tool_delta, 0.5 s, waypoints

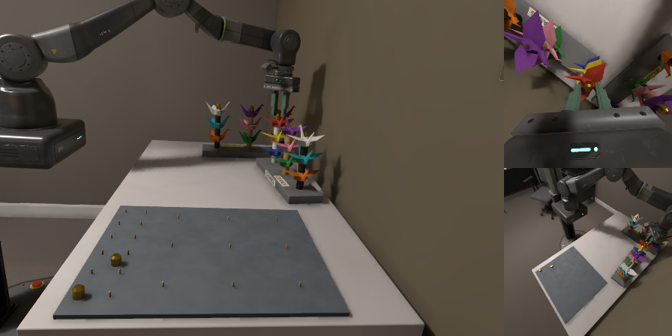R 104 181 1192, 0 100 0, -81 0 59, 27. Base. Camera 381, 2 31 95, 100 -7 0

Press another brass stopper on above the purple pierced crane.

R572488471500500500503 B500500500
